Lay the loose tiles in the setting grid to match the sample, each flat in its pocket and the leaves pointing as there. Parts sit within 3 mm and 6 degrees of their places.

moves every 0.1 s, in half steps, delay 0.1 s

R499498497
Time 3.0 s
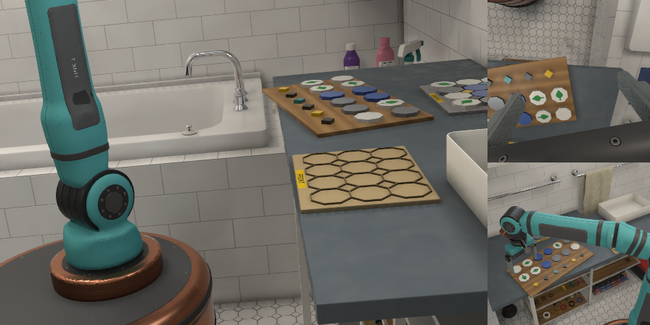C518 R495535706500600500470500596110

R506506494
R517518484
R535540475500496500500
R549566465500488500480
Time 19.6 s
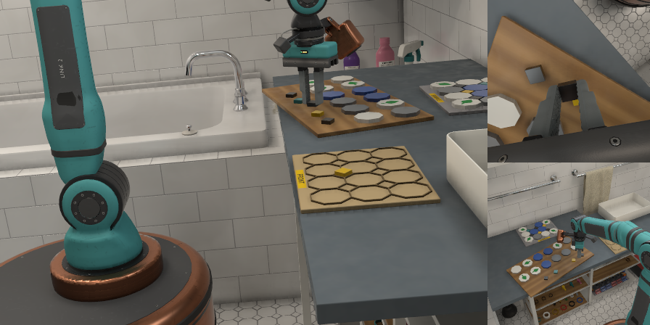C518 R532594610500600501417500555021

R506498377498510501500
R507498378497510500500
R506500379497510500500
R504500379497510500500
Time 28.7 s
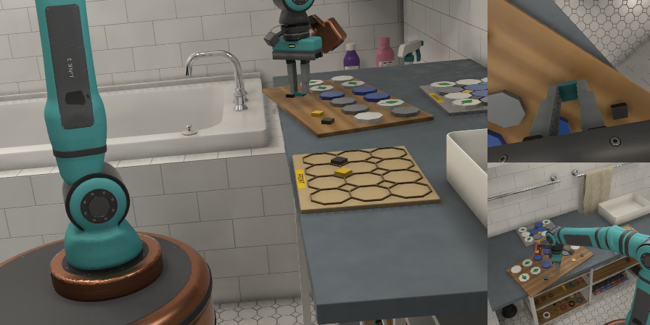C518 R528595648500600500415500553021

R526490371500508500500
R526492370497508499500
R527494370497508499500
R528496370497508500500
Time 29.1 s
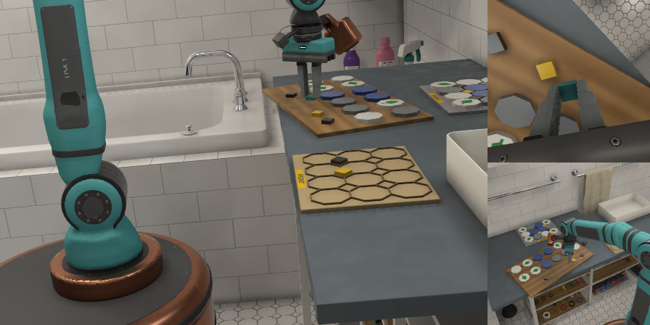C518 R533594625500600501418499558021

R527498370497508500500
R526498371497508500500
R526498369497506500500
R527498369497506500500
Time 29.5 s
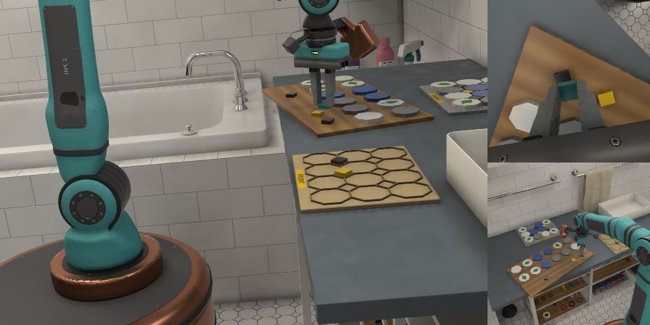C518 R538594602500600501421499562021

R526500369497508500500
R526500371497508500500
R527502370500508500500
R528504370500508500500
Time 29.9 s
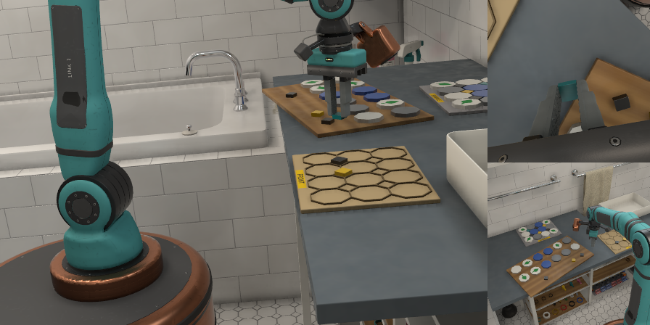C518 R543594578500600501424499565021

R528506371497508500500
R526506374497508500500
R524508382497506500500
R521510394499506499500
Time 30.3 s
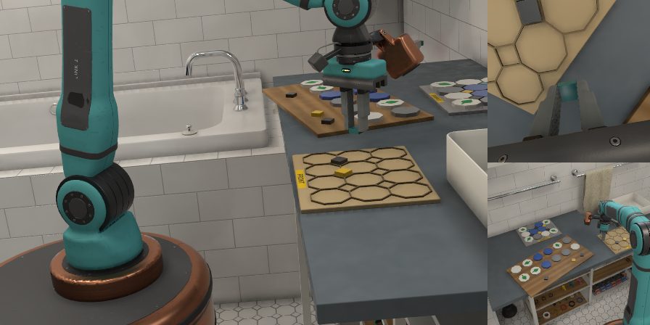C518 R548595558500600501427499569021

R517512420499506499500
R510514445497506500500
R505512472
R501510487
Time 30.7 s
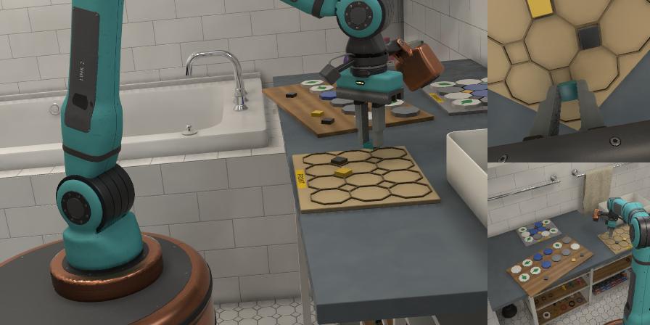C518 R551598541500600500430500572021

R500506497
hold
hold
hold
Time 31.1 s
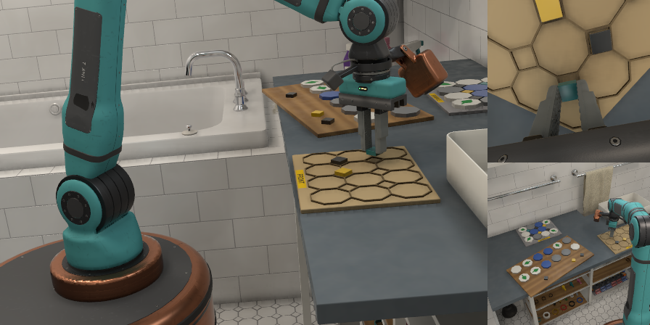C518 R552599540500600500430500572021

hold
hold
R497496503
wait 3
R497506503
R497516503
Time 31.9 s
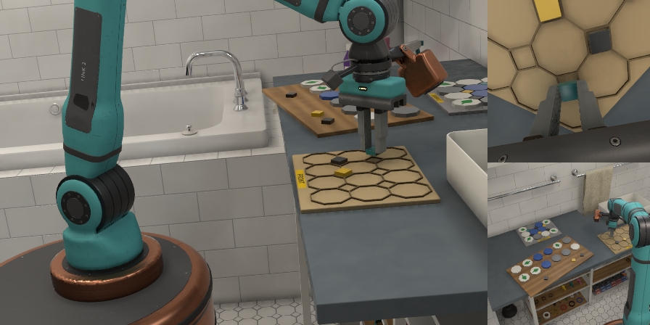C518 R551599540500600500430500572021

R499518501
R500514500
hold
R497506500500500500514
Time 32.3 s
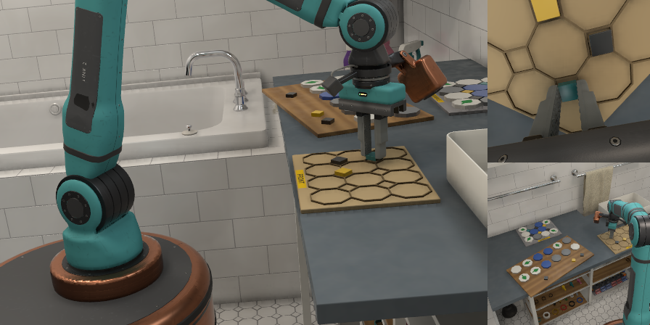C518 R551602540500600500430500572021

hold
hold
R499498501
R499496501
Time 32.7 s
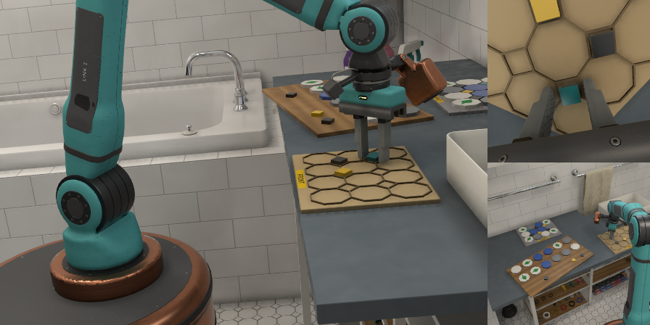C518 R551603540500600500430500572035

hold
hold
hold
R499494501500500500466
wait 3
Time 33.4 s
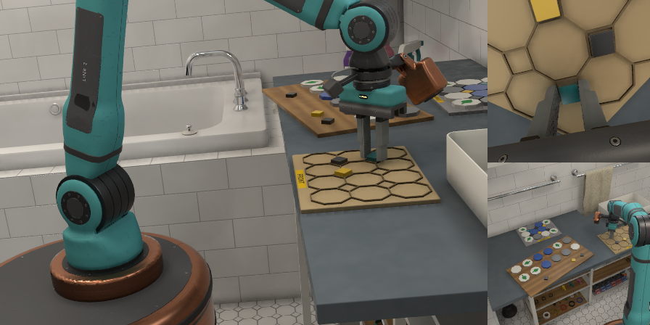C518 R552603540499600500430500572021

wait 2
R496496499
R496496496
R496496496
R494498497
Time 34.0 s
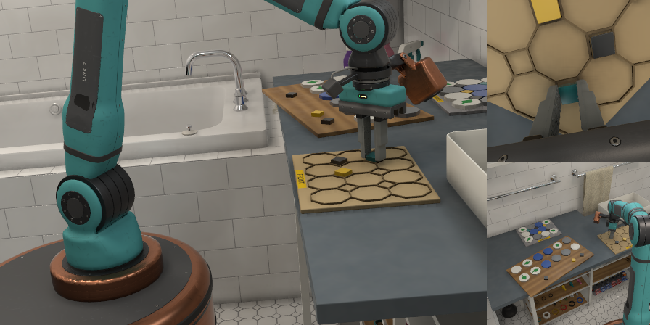C518 R551602540499600500430500572021

hold
hold
hold
R499496501500500500514
hold
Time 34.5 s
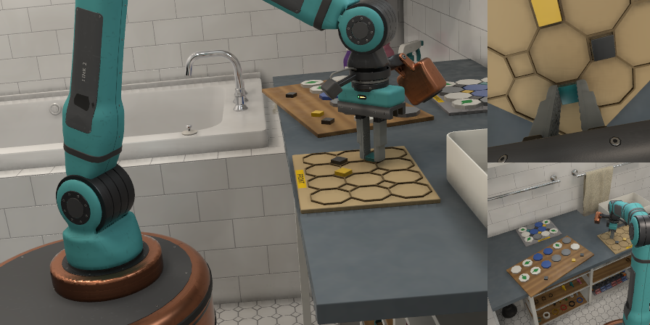C518 R551603539499600500430500572021

hold
hold
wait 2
R497478503
R496462510
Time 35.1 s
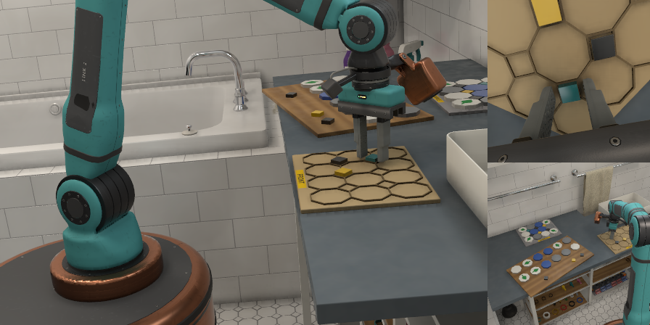C518 R551602539499600500430499572035

R491452541500498497500
R483458575500494500500
R477468601500492500500
R476476612500490500497
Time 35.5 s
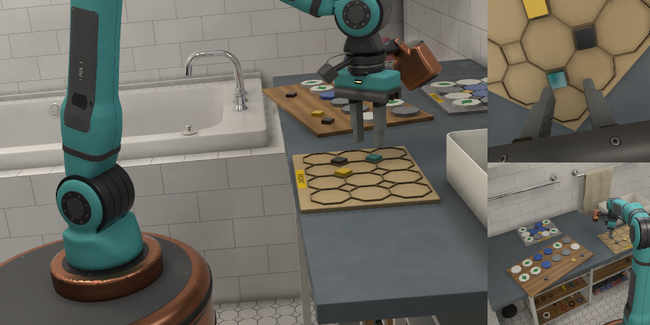C518 R550596546500600500429500571035

R474484614500488500500
R474488615501486499500
R474492615501486499500
R476494616502488499497
